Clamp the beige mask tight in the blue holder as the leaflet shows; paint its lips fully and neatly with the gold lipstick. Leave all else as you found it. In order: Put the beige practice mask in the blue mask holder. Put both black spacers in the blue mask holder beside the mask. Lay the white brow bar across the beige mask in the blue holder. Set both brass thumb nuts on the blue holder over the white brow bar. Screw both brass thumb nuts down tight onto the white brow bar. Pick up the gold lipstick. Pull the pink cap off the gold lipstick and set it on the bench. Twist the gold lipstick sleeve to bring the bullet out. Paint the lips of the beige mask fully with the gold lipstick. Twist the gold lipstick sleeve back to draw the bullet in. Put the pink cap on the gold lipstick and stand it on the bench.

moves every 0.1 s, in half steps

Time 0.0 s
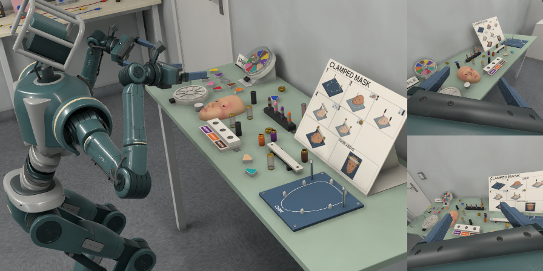C529 R471671664574527562564498424110e426717585 L424698773590531469459535416110e342746812

hold
R500494500 L500494500
R500482500e500482500 L500482500e500482500
R500464500e500464500 L500466500e500464500
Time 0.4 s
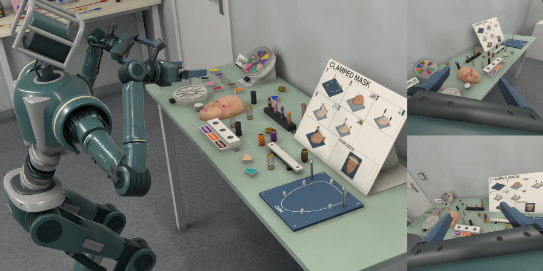C529 R471670664574527562564498424110e426716585 L424696773590531469459535416110e343744812

R500452500e500452500 L500452500e502454501
R500452500e500452500 L500452500e505452503
R500456500e500456500 L500456500e502456501
R500462500e500462500 L500460500e500462500
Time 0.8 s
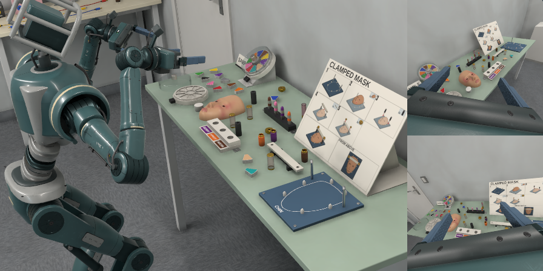C529 R471658664574527562564498424110e426705585 L424685773590531469459535416110e343734812

R500468500e499470502 L500468500e493468496
L500484500e491482496
hold
hold
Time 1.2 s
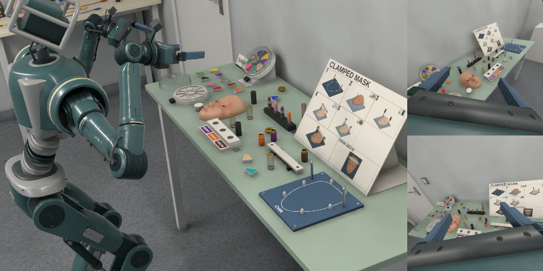C529 R471656664574527562564498424110e426702585 L424682773590531469459535416110e342730812

hold
hold
hold
B501498505
B504495514
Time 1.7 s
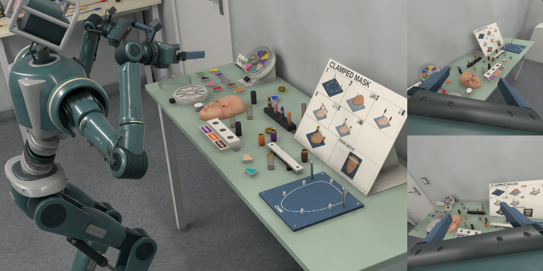C529 R471655664574527562565497424110e427702585 L424681773590531469459535416110e342730812

B508492525
B511488535
B514485545
B517482554
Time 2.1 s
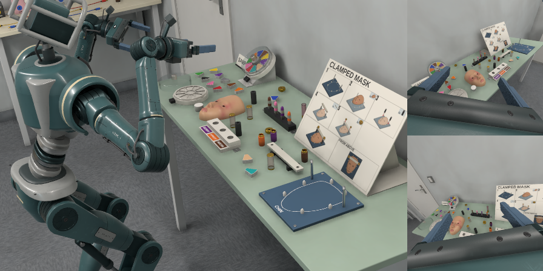C529 R478655673569527568571497429110e443702592 L422681778592531476466535412110e336730809

B519480560
B521477568
B523476572
B524475577
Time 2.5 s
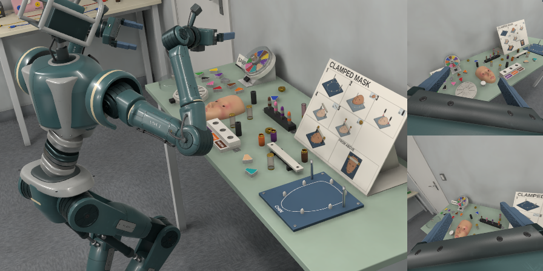C529 R493655699552527581584498447110e474701611 L415681789595531497486535407110e326730802

B525474578
B525474580
B525475578
B524475576
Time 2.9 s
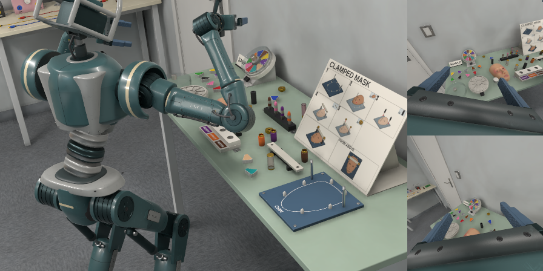C529 R503655731531527591595498468110e505701640 L406681800593531520508535407110e316730791

B523476573
B521478568
B519480561
B517482554
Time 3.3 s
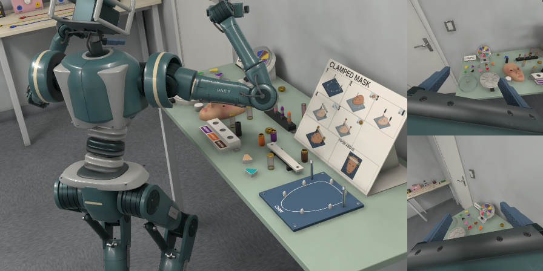C529 R504655760512527596599498488110e525701672 L395681807587531539528535410110e309730779

L500500500 B514485544
B511488535
B507492524
B504495515
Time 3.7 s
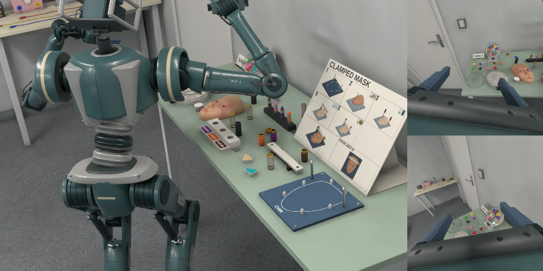C529 R503655775501527596600498499110e534701690 L389681810582531548537535414110e307730773

hold
hold
hold
hold
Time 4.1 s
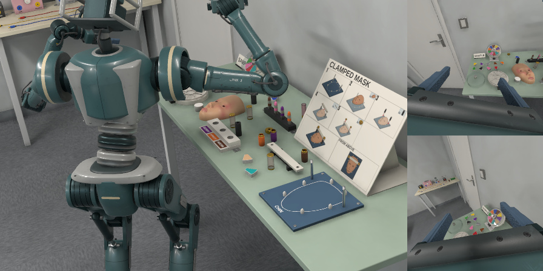C529 R502655776500527596600498500110e534702691 L389681810582531549538535414110e307730772

hold
R503542505483488475486 L531522478517514525460
R508582508464476449500 L561544457535528549460
R513600509458470441500 L574554450542534557460
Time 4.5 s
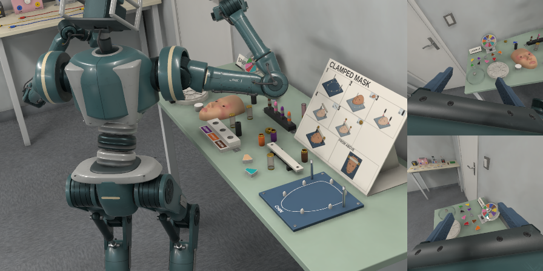C529 R504667777498543590596475514097e534703691 L397688804579542544517555418093e308726776

R510598508460468440500 L570552451542536557462
R510598506459464444500 L570552449541538556500
R512596505459460446500 L570552449539540554500
R511596503458456449500 L570552449534544553500e578462546
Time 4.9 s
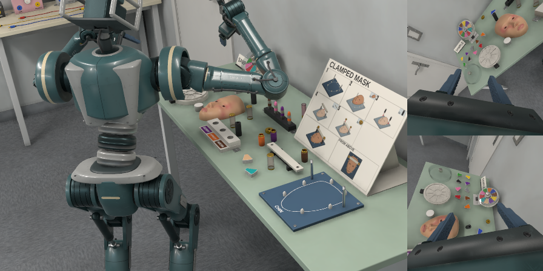C529 R506688779498569572570449550096e534701690 L413699794569561538468574441060e318717786

R509596504459452453500 L570552449532548554500e585462542
R511594503460448458500 L570552449531552550500e585462532
R511594503460444463500 L570552449529554548500e587460525
R511592501459442467500 L568550450526556547500e590462520
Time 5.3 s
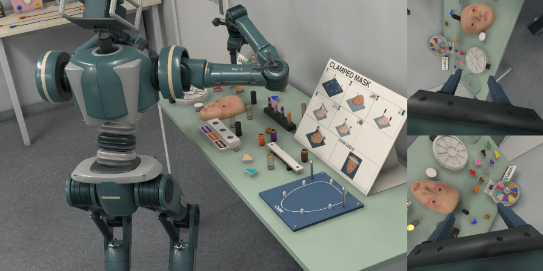C529 R508708780498589546527456586096e535693690 L428711783556578530424562479060e337709794

R510592499460440471500 L568550450524558545500e592464514
R512590499461438477500 L567550448520562545500e592468505
R512588499460436481500 L565548448517564541500e592470495
R515588500459434486500e488418567 L568548450514566540500e592474487
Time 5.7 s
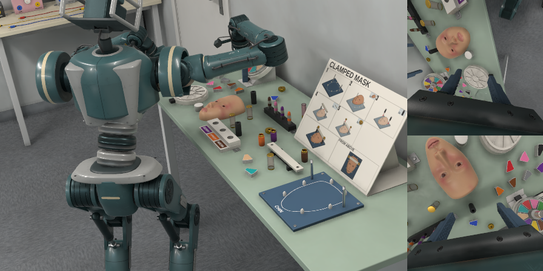C529 R511728780498599516477484596096e535675698 L443722772539590520410533527060e358701795

R515580500462438489500 L568548450511566536500e592478481
R508554500476458494500 L568548450507570535500e594484472
R502522500489480497500 L567548448505572534500e591486467
R500504498 L565546448502572532500e590486458
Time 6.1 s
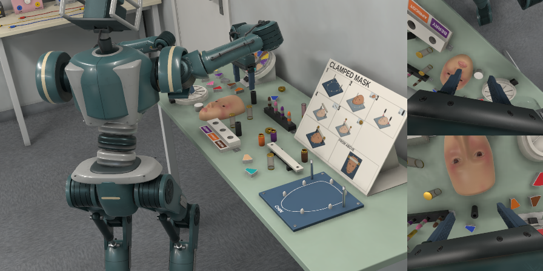C529 R512738781500600499452501588096e532667710 L458732761520598509430508571060e378697789

R502500500 L560542454502566531500e589468452
L540528471501544520500e556470467
R500500500 L518512489502520508500
L506502499
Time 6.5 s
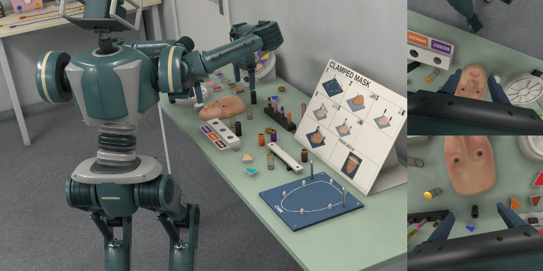C529 R512738781500600500452500588096e532667710 L465737756509599505452500588060e391693782

L502500500
hold
hold
hold
R497532505500498500500 L499532502
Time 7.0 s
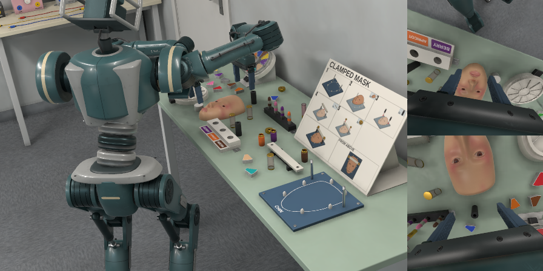C529 R512738781500600500453500588096e532667710 L465737755509599505452500588060e391693782

R492564508500496502500 L499564504498498500500
R492572508 L499572504
R493560506502498500500 L501562504500498500500
R494546501 L500546502
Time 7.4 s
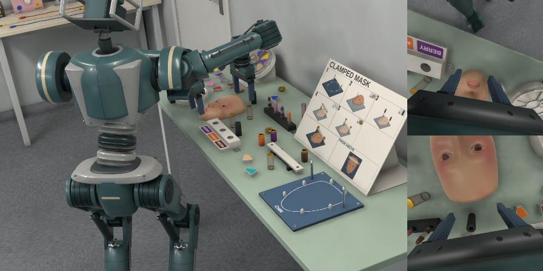C529 R511751783500600500451500587096e532668716 L465751756509599505451500587060e391699782

R496534499 L502534501
R498528499 L502528501
R497526497 L502526500
R498520499 L502520500
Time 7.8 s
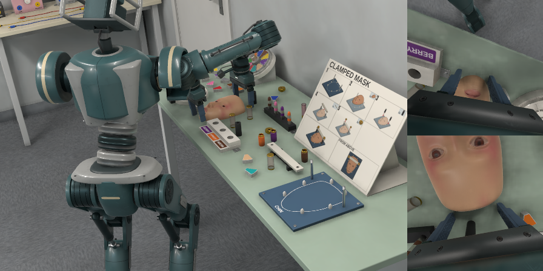C529 R510758783500600501451499587096e531669718 L466758757509599505451500587060e391702781

R500512498 L502514501
R500506500
hold
hold
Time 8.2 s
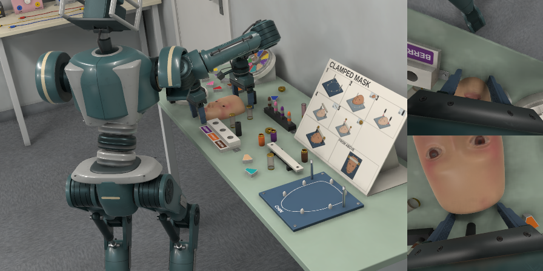C529 R510759782500600500451500587096e531669719 L466759757509599505451500587060e391702781

R495502497 L503502503
R490500494 L505500505
R486500493500500502500 L507500504
R486500493 L507500504
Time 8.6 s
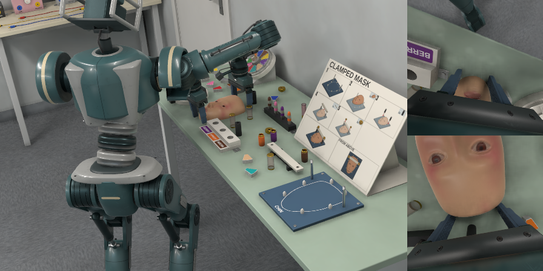C529 R508759782500600500450500587096e531669719 L466759757509600505451500587060e391702781

R486500493
R488500493
R487500491
R485500491
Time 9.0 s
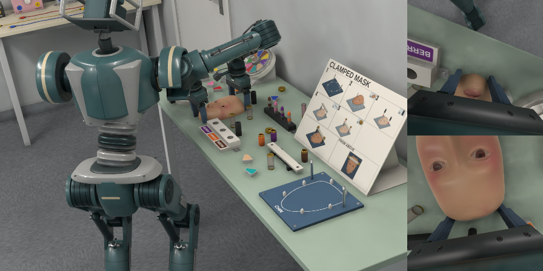C529 R506759780501600501451500587096e531668718 L467759757508600505451500587060e392702780

R485500491
R485500491
R485500491
R488500493
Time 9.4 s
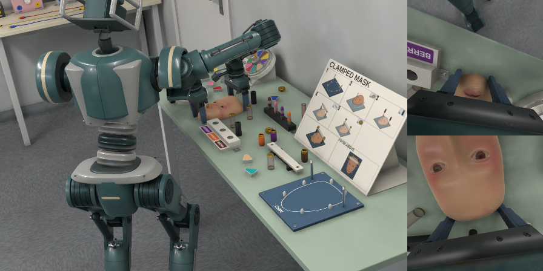C529 R505759780501600501451500587097e531668718 L466759757508600504451500587060e392702780

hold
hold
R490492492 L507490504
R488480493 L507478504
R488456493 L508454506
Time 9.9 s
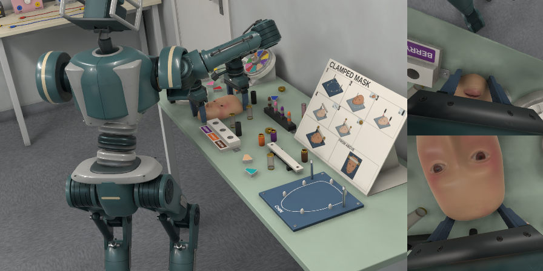C529 R504757779502600501451500587096e531668717 L466758757507600504451500587060e392701780

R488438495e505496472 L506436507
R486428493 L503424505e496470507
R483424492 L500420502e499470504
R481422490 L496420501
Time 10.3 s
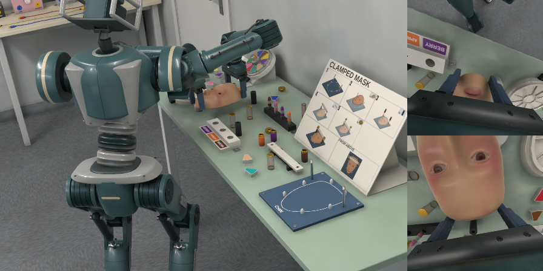C529 R503742779501600501451500587097e532666712 L465743757507600504451500587064e392695782

R481426490 L495424497
R485450491 L498448500501500496495
R488474493 L500472502e497474505
hold
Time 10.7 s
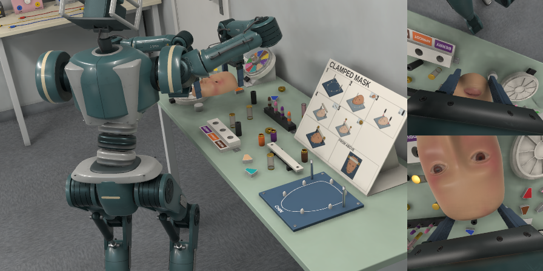C529 R501732778501600501451500587097e531663709 L464732756508600504451500587063e391689782

R493496496
hold
hold
hold
B499499500
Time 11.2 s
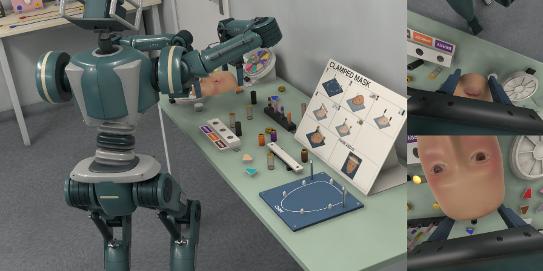C529 R501731778501600501451500587096e531663709 L464732756508600504451500587063e391688782

B495497499
B489494499
B483490498
L507496502501498498500 B478486497
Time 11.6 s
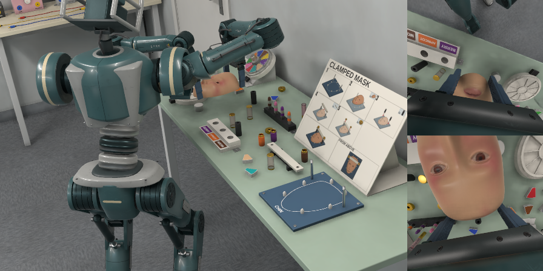C529 R503731773501600501451500587096e533663704 L466732751508600504451500587063e393688778

B473483496
B469480496
L505498503 B464477496
B459474495
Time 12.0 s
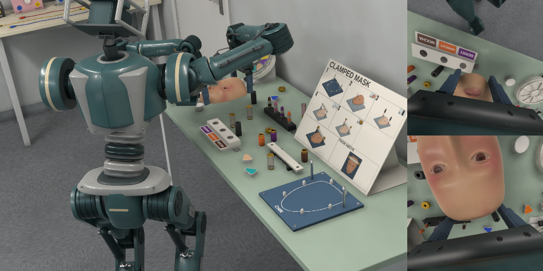C529 R510731757501600501452500588096e539663688 L472732736508600504452500588063e400688763

B455471495
B451469494
B448467494
B445465493
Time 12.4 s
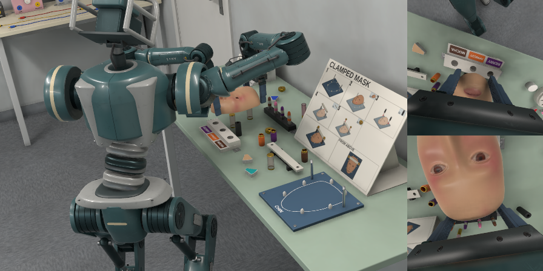C529 R521731733501600501453500588096e549663663 L483732712508600504454500589063e411688741

B443464493
B441463493
B440463493
B440462493
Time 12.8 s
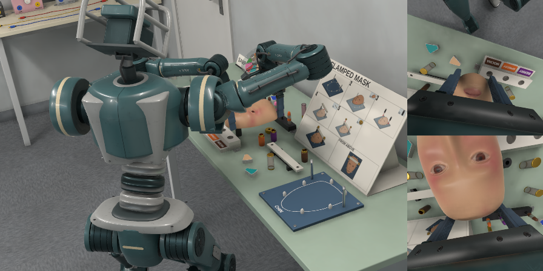C529 R533731702501600501455500589097e559663632 L494732682508600504455500590063e423688712

B439461492
B439461492
B440463493
B440463493
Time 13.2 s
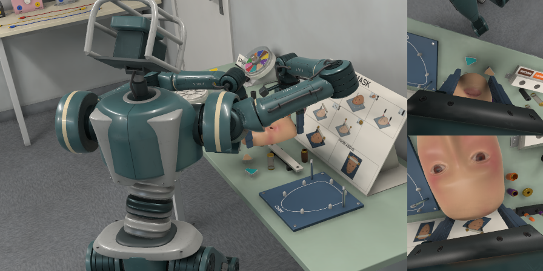C529 R545731670501600501457500590097e570663599 L506732651508600504458500591063e436688683

B442464493
B445465493
B448467494
B451469494
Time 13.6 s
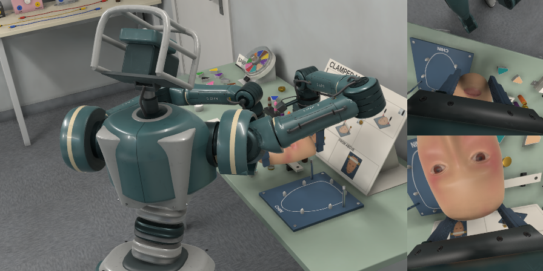C529 R555731640501600501459500591097e579663569 L516732622508600504459500591063e446688655

B455471495
B458473495
B462476495
B467480496
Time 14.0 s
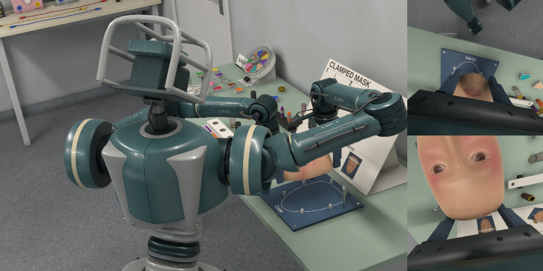C529 R563731617501600501461500592097e585663546 L523732599508600503461500592063e454688634

B473483497
B478486497
B482488498
B487492499
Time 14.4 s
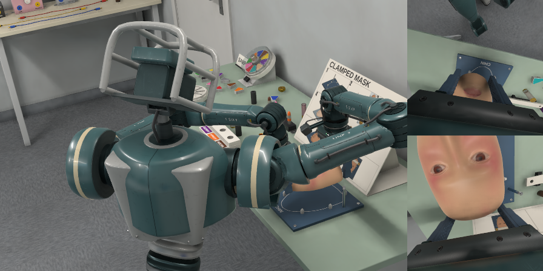C529 R567731604501600501461500592097e588663533 L527732587508600503462500592063e458688622

B494496499
hold
hold
hold
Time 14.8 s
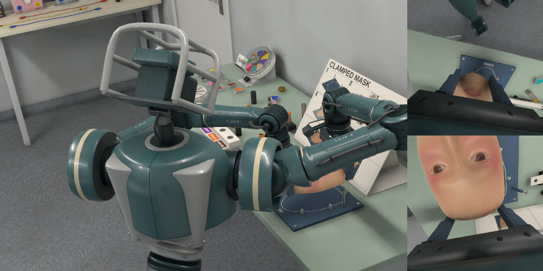C529 R568731603501600501461500592097e589663531 L528732585508600503462500592063e459688621

hold
R494508524 L509506535
R495516553499502502500 L512516565501500498500
R497524561 L514524577501502496500
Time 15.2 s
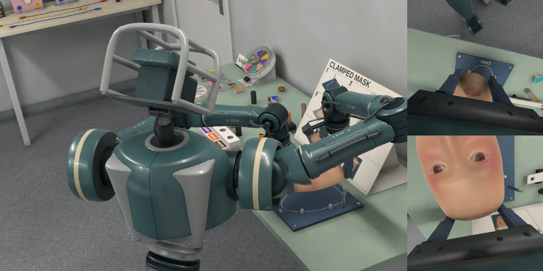C529 R568733609501600501462500593097e587660538 L528733591508600503463500593063e457689622

R496530550 L513530567
R495540528 L511538543
R492548508 L509546520
R491552498 L508550508
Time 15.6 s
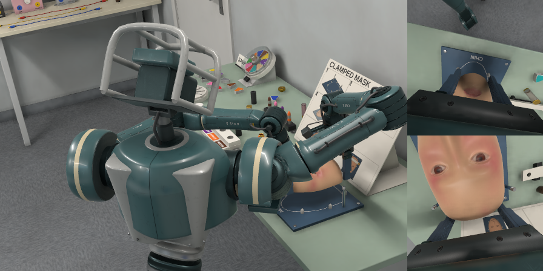C529 R568742616501600501463500593097e586660548 L529742600508600503464501593062e454693624

R491548496 L508548506
R490534494 L505534505
R490518494 L505516505
R491508496 L507504504
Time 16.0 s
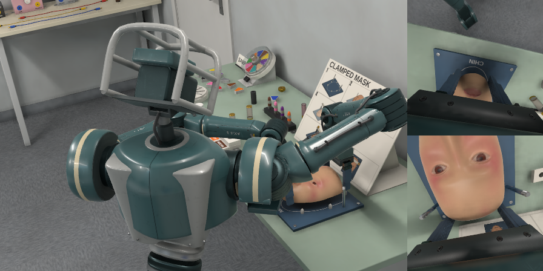C529 R569749616501600501463500593097e586662550 L529750600508600503463500593062e454696624

hold
R491500496
hold
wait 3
R489510497 L509508504501498498500
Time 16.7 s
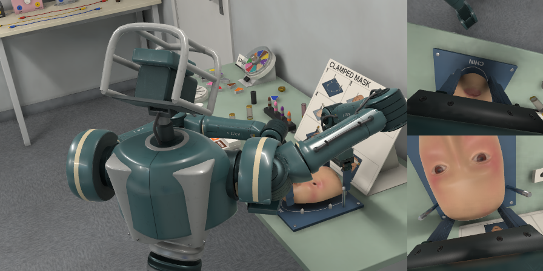C529 R569749616501600501463500593097e586662550 L529750600508600503463500593062e454697624

R487520499499496504500 L509516504501496498500
R489520497 L509516504
R489514497 L510512506
R488512495 L509510504
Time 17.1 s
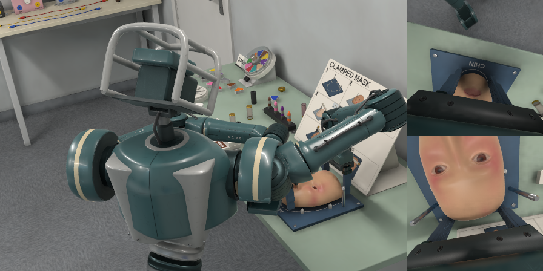C529 R569753617501600501462499592096e586663552 L529754600507600503462500592062e455698624

R488512495 L509508504
R488512495 L509508504
R489512497 L510510506
R488514495 L510510506500500494496
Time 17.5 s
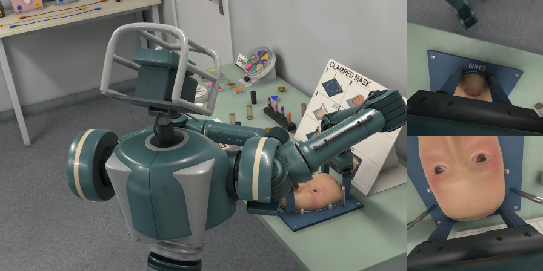C529 R568756617501600501462499592096e586664553 L529756600507600503462500592061e455699623

R490512494 L508508506500500494508
R488508495
hold
hold
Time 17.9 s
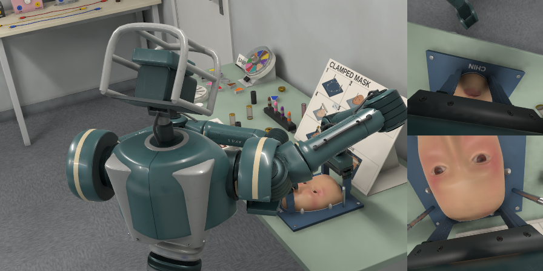C529 R568757617502600501462499592096e586664554 L529757600508600503462500592061e454700623

R488506495497498505508 L507504504501498498510
L507504504501498498507
L505504505
hold
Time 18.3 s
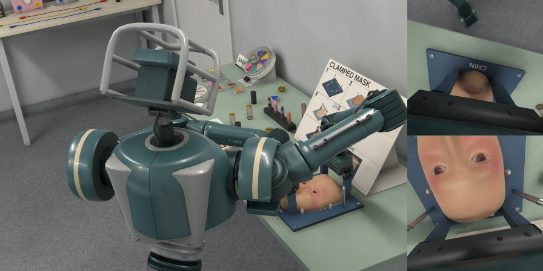C529 R568757617501600500462500592104e586664554 L530757600508600504461500592072e455700623

R495504497 L499502502
R502502500 L494500500500500498495
R509492502 L484490496
R516476504 L480474493e486496512
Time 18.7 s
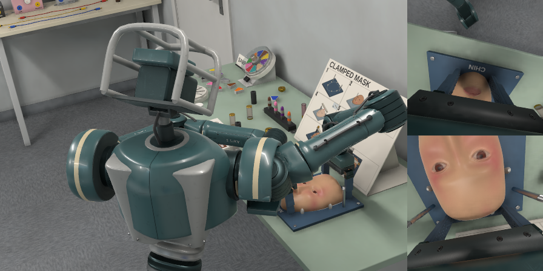C529 R569756617500600500461500592104e586664553 L528755599509599504461500592067e454700624

R514446507 L484446496
R510418506502500500500 L493418498500500500500
R505398505 L496398499
R502394501 L498396499
